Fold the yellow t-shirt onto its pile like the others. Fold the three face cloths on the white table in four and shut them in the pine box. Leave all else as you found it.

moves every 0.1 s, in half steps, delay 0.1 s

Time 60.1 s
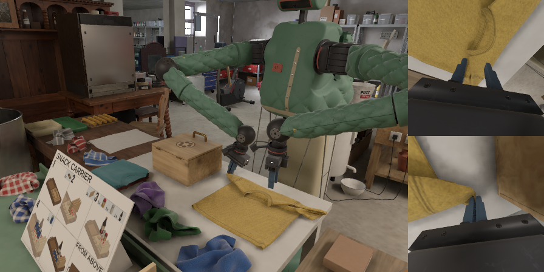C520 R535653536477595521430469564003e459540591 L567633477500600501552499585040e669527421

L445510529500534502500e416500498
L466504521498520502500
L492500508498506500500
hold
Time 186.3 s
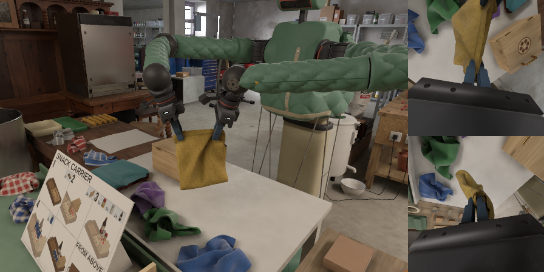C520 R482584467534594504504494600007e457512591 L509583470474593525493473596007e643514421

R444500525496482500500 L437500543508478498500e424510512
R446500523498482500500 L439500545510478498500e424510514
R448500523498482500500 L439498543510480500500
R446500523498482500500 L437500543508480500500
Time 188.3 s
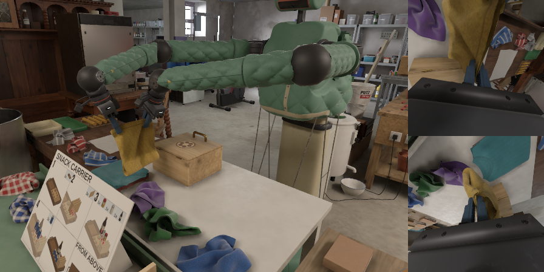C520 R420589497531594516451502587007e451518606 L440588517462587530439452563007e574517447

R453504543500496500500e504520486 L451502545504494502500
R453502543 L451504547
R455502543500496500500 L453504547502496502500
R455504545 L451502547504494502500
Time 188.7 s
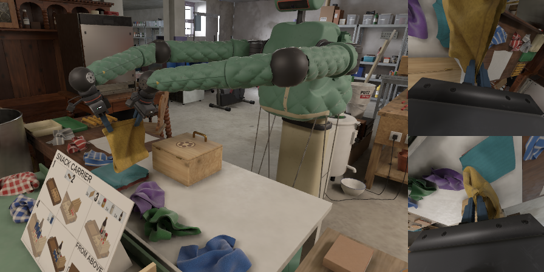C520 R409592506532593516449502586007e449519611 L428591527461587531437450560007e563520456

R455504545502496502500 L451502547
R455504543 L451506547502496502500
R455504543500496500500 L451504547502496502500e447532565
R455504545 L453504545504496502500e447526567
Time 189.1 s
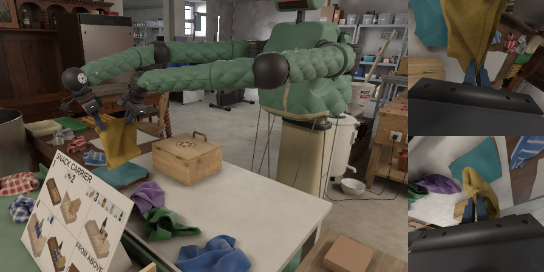C520 R398593516531593518447501585007e448520614 L417593538459586532435449556007e553524467

R459506541500498502500 L457506543502496502500
R465508535 L463508537500496502500
R471512531 L469512531
R476514524 L476514522
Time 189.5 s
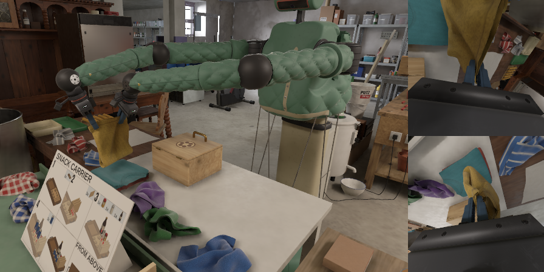C520 R388596525530594518446502584007e448522617 L406595547458585532434447554007e544526478

R478516522 L478514520
R482516520 L478514520
R484518518 L484516516
R490520512500498500500 L490518514
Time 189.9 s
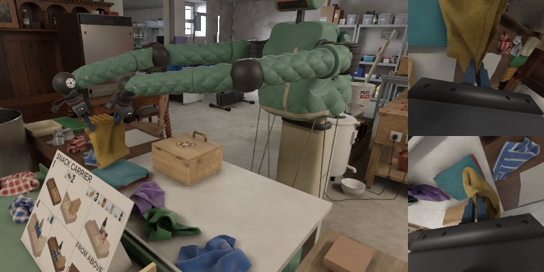C520 R382600530531593518446502584007e448524617 L400600552458585532434447554007e540530485

R498520506 L498520504e483530534
R504522502 L504522500
R508520498 L508518496
R514516494502500502500 L512518494502500500500
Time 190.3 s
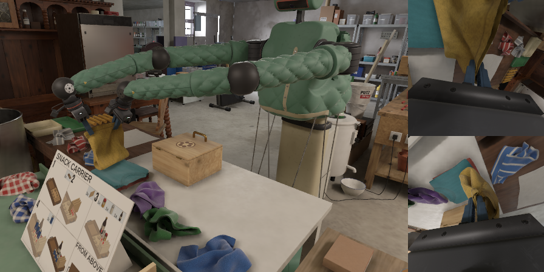C520 R380605532531593518445502583007e448528616 L398605553458585532434447554007e538533488

R522512488 L520512488
R530508479504498502500 L530508479
R534504475 L534504475500502500500
R532504475502498500500 L532504477502502498500e508520492
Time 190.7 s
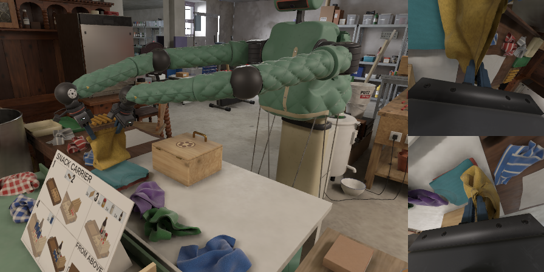C520 R384609529530593520444500583007e449529614 L402609550458585532434447553007e541536484

R520502488502498500500 L520502486
hold
L502496502
hold
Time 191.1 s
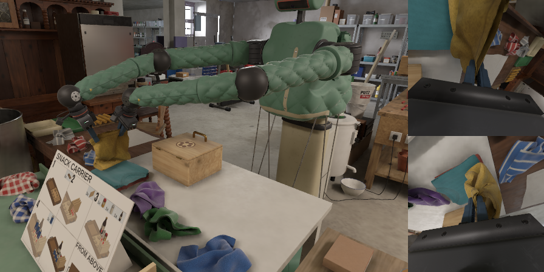C520 R388610525529593522444498583007e449530612 L406610547459585534434447553007e543536481

hold
hold
L506494496
L508492496
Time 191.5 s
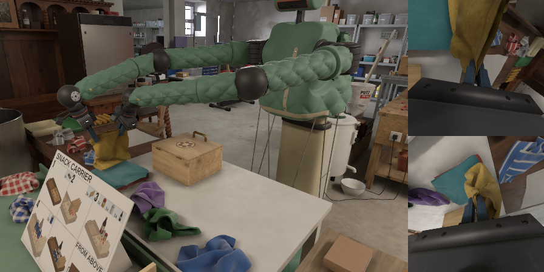C520 R387610525529593522444499583007e449530612 L405610548459585534434447553007e544536480

L508492496
hold
hold
hold
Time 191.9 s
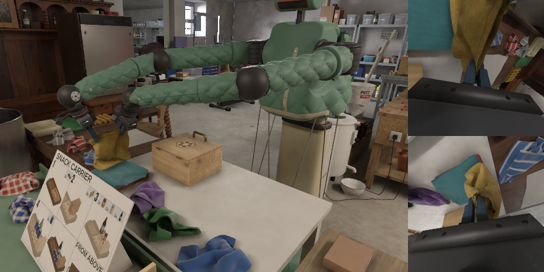C520 R388610525529593522444499583007e449530612 L406610547459585534434447553007e544535479

L504496500
hold
R512500494 L510500494
R526508483502498502500 L524508484
R536514475504498502500 L534514475
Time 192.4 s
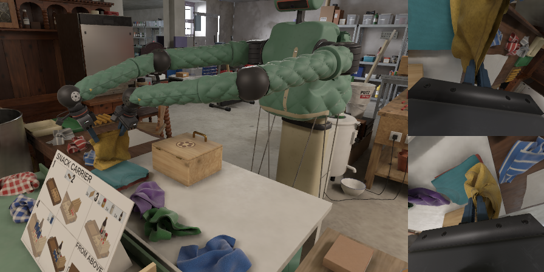C520 R388611525529593522444499583007e449530612 L407610546459585533434447553007e545536479

R537514471504498502500e523520440 L537514471
R535516473502498502500 L537516469502502498500
R535514473502498502500 L537516473e516526486
R536518475502496502500 L536518475
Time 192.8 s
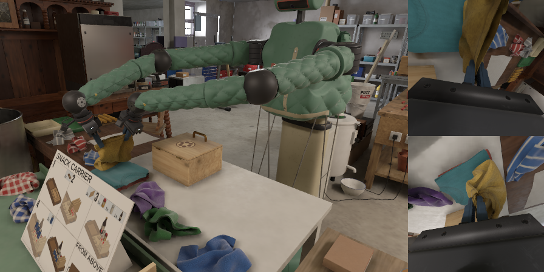C520 R395615519528593524442496582007e450530609 L414614540459585534434447553007e550538472

R536520475504496502500 L534520475
R532524477 L532524477502502498500
R532528477504496502500 L532528477502502496500
R530530479 L532530477502502496500
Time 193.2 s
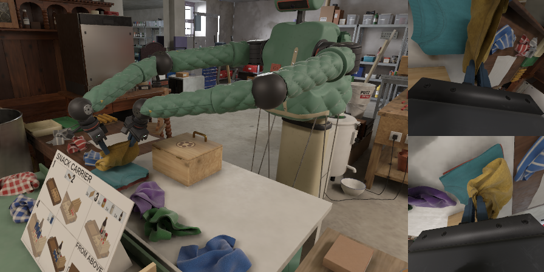C520 R402620513526593527441493580007e452533604 L420619535461585535434447554007e556540466

R530528477502496502500 L530528479502502496500e508534500
R532528479504496502500 L530530477e510530498
R530528479504496502500 L528528479502502498500
R526528481504498502500 L526528481502502496500
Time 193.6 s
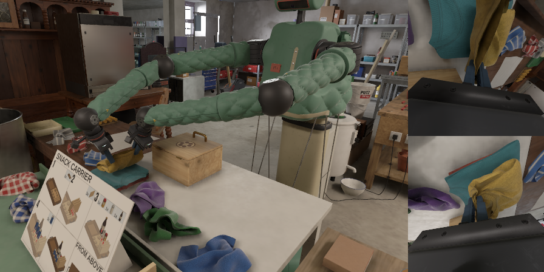C520 R408627508524592531438490578007e455536599 L427627530463585537433448554007e560544462

R524528484504498502500 L522530484
R520530490504496502500 L520530486500502498500
R520532490504496500500 L520530488500502498500
R520530490504498500500 L518528488500502498500
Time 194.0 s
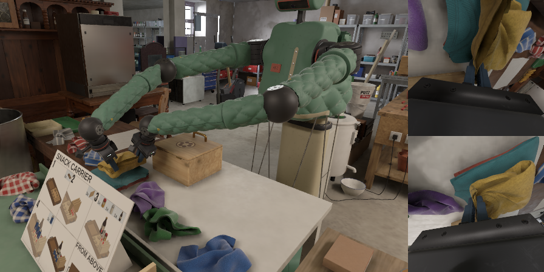C520 R412635505523591534437487576007e458541593 L431634526466586538433449554007e563549460

R520528488504498502500 L520530488500502496500e502530510
R518522490504498502500 L518524490e496528512
R512510498 L510508496e494522512
L504500500e492518514
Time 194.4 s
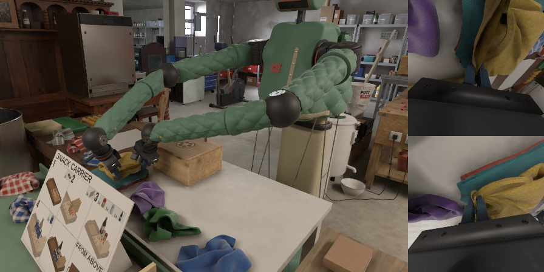C520 R416641502522590537436485575007e462545587 L434641523468587539433451555007e565552459

Le492516514
hold
hold
hold
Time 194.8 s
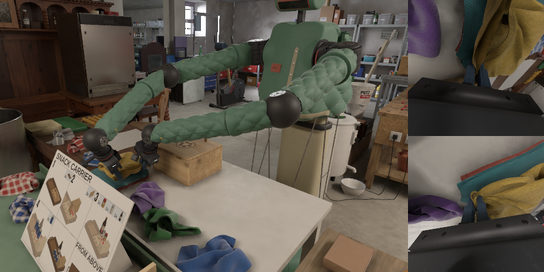C520 R416642502522590537435484575007e462546587 L435641523468587539433451555007e565552459

L502498500
hold
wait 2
R500492496 L500492496
R496486490 L496486490
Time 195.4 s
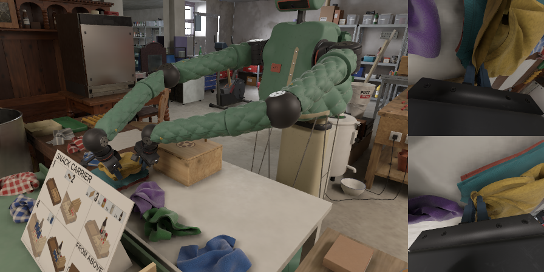C520 R416642502522590538435484575007e462546587 L434641523468587539433451555007e565553460

R496482488500502500500 L496482488500502502500
R494482490 L496484488
R496486488500502502500 L498488486498502502500
R498492488502504502500 L500492484498504502500
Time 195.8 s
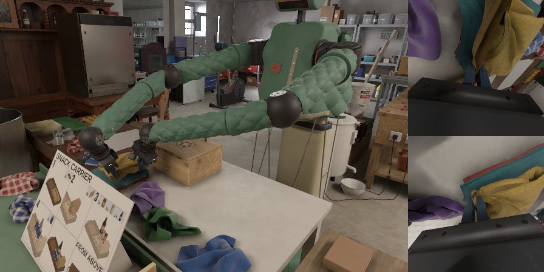C520 R414639499522590537436484576007e464546583 L433639521468586539434450556007e565552459

R500498490502504502500 L502498484498504502500
R504502494502504504500 L504504486
R510504502 L508506496
R516508510502498504500 L514506508
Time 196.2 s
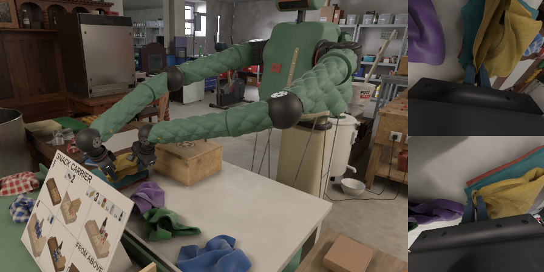C520 R413640497522590538439482577007e468547578 L433639518468586539435450558007e566553459

R516508512 L516508514
R516508512502498502500 L514508512e492516512
R512504510 L510504508
hold
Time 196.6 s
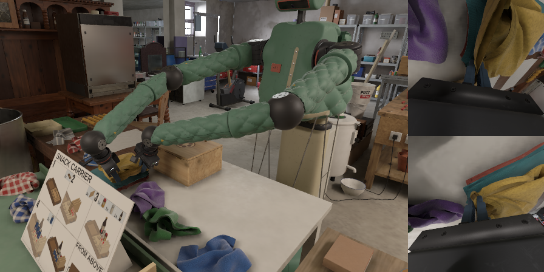C520 R415642498520590540438480576007e466547580 L435642520468586539436450558007e567553458

hold
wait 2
R506498504500500500527 L502498502500500498526
hold
hold
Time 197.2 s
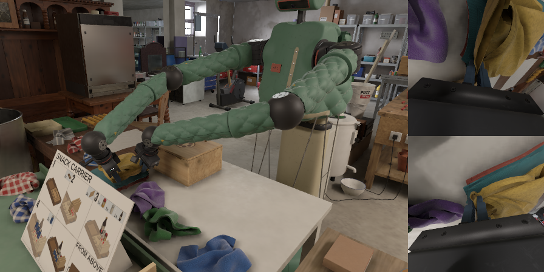C520 R416642498520590540438480576007e466547580 L435642520468586539435450558013e567553458

hold
hold
hold
hold
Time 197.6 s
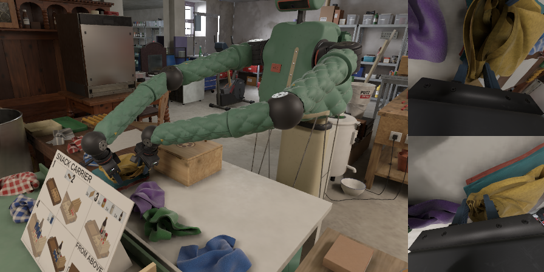C520 R416643498520590540438480576034e466547581 L435642520469587539435450558033e567553458

hold
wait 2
R506494500
hold
hold
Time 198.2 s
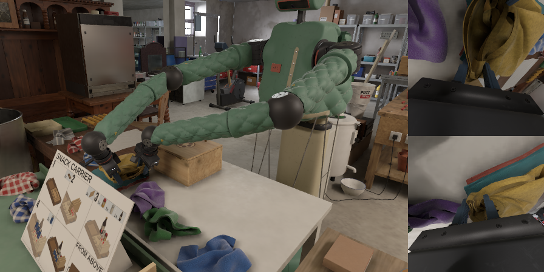C520 R416642498520590540438480576034e466547580 L435642520469587539435451558033e567553458

hold
hold
R512490494 L510492492
R520484486 L520486484
R524482482 L524480480
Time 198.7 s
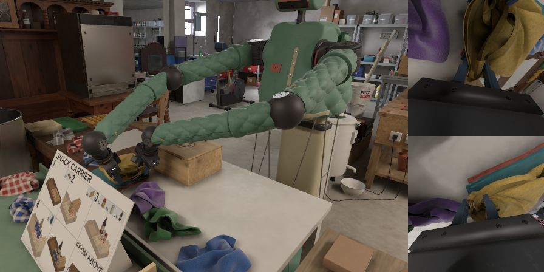C520 R417642497520590540438480576034e466547580 L436641519469587539435451558033e567553458

R524480482 L522478480
R522472484 L522472480
R518464484 L522464482e514492488
R514458484 L520458480e512488488
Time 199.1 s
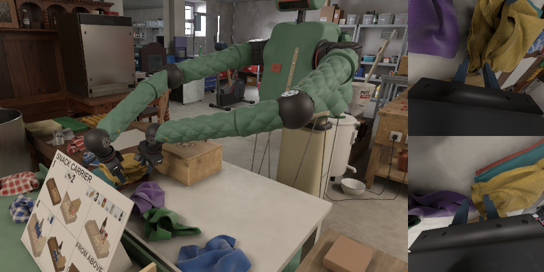C520 R421637492520590540438480576034e467545578 L441636514468587539435450558033e572550453

R516454484 L520454480e514490488
R518444486496502498500 L529444471496500498500e518476482
R522434488490502496500 L537436465492500494500e518460480
R524430494488502496500 L539430463490500492500e516454482
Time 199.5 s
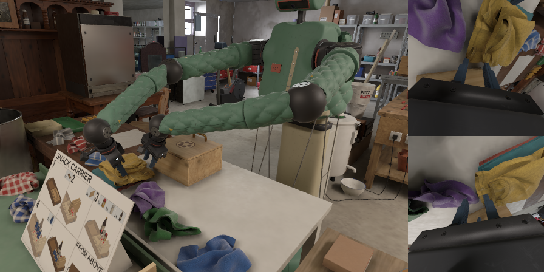C520 R424626488521590538439482577034e466539578 L446626508469588537435452559033e577543447

R526426493488502494500 L543428463488500492500e518454482
R526434493488500494500 L545432461488500492500e522458482
R526438493488500496500 L551438459488500492500e524460482
R534454497490502500500 L563458457490500492500e536472477
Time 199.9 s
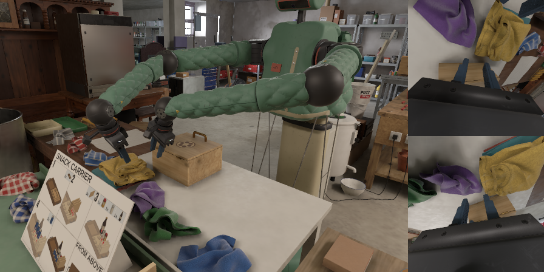C520 R429612486524593529438491578034e460530587 L456611500474592529432461562033e584530440

R538468501492502504500 L575476454492500492500e547480473
R542476503492500504500 L581486456492500492500e551486473
R542478503492500506500 L583486456492500494500e550486475
R540476505492500506500 L583488458492500494500
